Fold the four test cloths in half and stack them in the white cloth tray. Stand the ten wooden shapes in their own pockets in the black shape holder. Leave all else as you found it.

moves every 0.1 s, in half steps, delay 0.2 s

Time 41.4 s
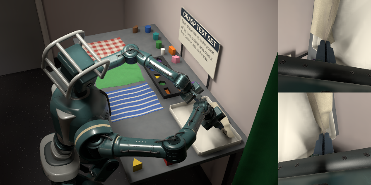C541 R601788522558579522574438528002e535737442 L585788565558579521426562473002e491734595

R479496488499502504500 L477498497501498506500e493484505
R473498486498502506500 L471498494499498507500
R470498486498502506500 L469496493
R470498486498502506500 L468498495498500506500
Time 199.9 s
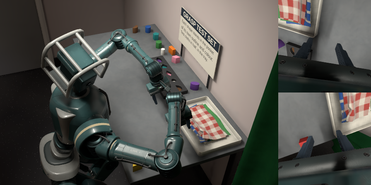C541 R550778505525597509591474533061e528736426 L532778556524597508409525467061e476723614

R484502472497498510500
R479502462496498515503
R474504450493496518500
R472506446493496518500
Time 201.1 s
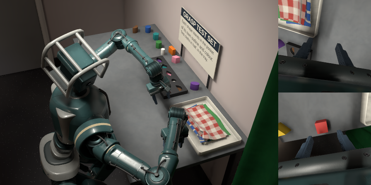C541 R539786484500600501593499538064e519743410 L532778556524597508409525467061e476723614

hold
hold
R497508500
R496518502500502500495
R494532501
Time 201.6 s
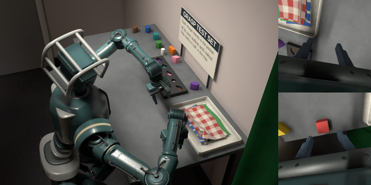C541 R538787483500600500593500538064e519743410 L532778556524597508409525467061e476723614

R493540499497504500493
R493544499e500504500
R494542501e500506500
R497538500
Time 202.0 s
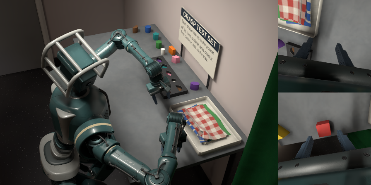C541 R537795483500600499593501536064e519745410 L532778556524597508409525467061e476723614

R500536500501502498496
R501530498
R500522500500500500500
R500512500
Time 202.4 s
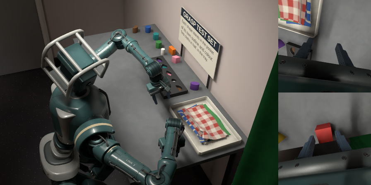C541 R537802484500600500594500535054e519747410 L532778556524597508409525467061e476723614

R500504500
hold
R500500500
R500500500500500500460
R500500500500500500460
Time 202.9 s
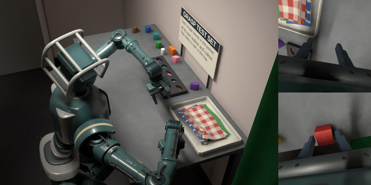C541 R537804484500600500594500535054e519748410 L532778556524597508409526467061e476723614

R500500500500500500460
R500500500500500500460
hold
hold
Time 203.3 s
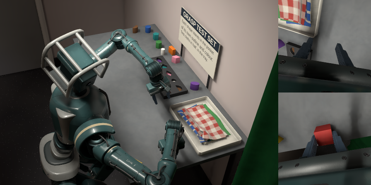C541 R537804484500600500594500535039e519748410 L532778556524597508409525467061e476723614

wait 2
R500492500 L498500506500494500500
R500484500 L494500513497488500500
R502470501 L488498524496482502500
R502462501 L486496533493476502503
R501456506 L484496539493470502500
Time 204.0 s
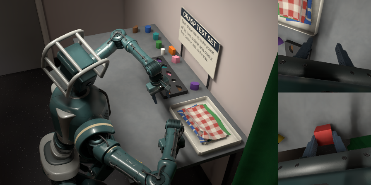C541 R537801484500600500594500535039e519747410 L531778559523597509412524460061e475723615

R500454510 L480496543492466501504
R499458523 L476496551492466501500e462496534
R501466537 L477498556492466501500
R504478552500502500500e531480544 L475498562492466501500
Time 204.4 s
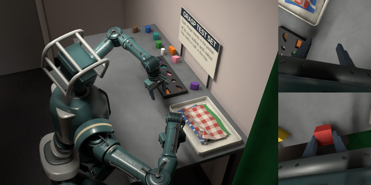C541 R537793485500600500594500535039e519745411 L527777566521598508422521442066e471723620

R505486566e537482556 L472500565493466499500
R505490579e541484570 L470500571494466501500
R504492586e540486577 L470500574494464501500
R506494588e535484580 L470500574494464501500
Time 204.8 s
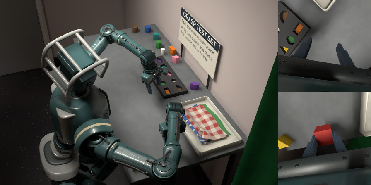C541 R537788499500600499594500534039e528740424 L521777581519598507441517421066e458725631

R504494586 L470500574494466498500
R504494586 L470500574494466498500
R506492588 L469500575493464499500
R506494588 L469500575494464501500
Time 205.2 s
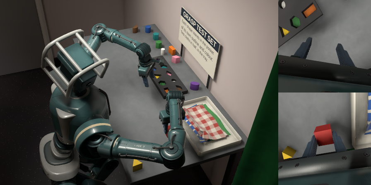C541 R538787517500600499594500534039e534738441 L515777596518598507463514408066e445728638

R506494588 L469500575494464501500
R506494588 L470500574494466501500e443512515
R505494585 L470500574494466498500
R505494582 L471500570494466498500
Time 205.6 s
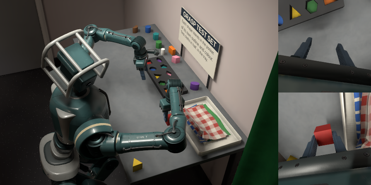C541 R539786535500600499594500534039e537737459 L508777612517598506487509401066e433732642

R505494576e491494573 L472502565496468499500
R503496565e489490564 L477500556497474500500
R504496552 L482500544497478500500
R502498538 L486500533497484500500
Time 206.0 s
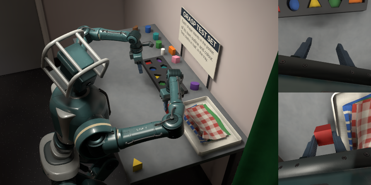C541 R539785551500600499594501534039e535736475 L503777625516598506509505401066e423735644

R501498527 L491500521497490500500
R501498514 L495498512
L497500503500498500500
L500500500
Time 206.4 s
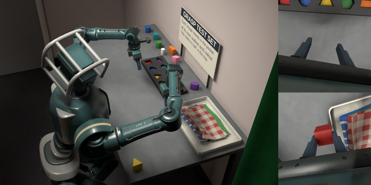C541 R540784557500600500594500534039e534736481 L501777631516599506518503402066e420737644

hold
hold
B500502500
B500504500
B500508500
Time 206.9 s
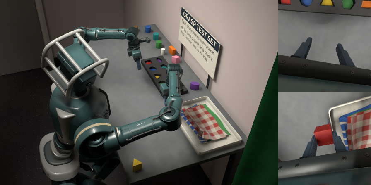C541 R540784557500600500594500534039e534735481 L501777631516599506518503402066e420737645

B500511500
B500514499
B500517499
B500520499
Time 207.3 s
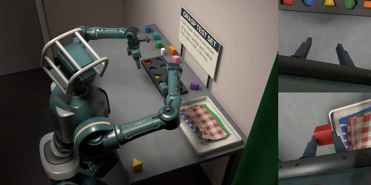C541 R538784560500600500594500534039e532735485 L499777634516599506518503402066e419737648

B500523500
B500525500
B500528500
B500530499
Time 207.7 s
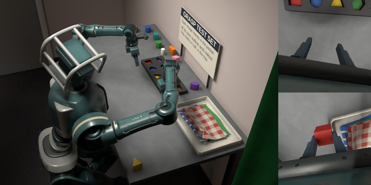C541 R536784568500600500594500534039e529735494 L497777642516599506518503402066e415737657

B500532499
B500534499
B500536499
B500538499
